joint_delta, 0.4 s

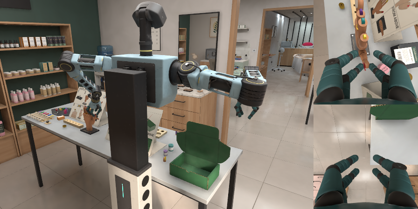R joints 127 104 -125 122 -97 95 110, 339 -432 1114, 0 0 -100, 0 100 0, 31, tips 19 -24 131, 19 24 131, -19 24 131, -19 -24 131. L joints 73 132 -126 124 -157 40 25, 151 598 972, 19 49 -85, 98 -17 12, 32, tips 19 24 131, 19 -24 131, -19 -11 132, -19 15 133. Torso joints 863. Base. Camera -795 -691 1515, 77 57 -30, 59 -81 -1

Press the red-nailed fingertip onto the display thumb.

R500499500501501501502501t500500500i500500499m500500499r500500499 L531500469504443531524500i500500500m500509497r500487496 B500500500
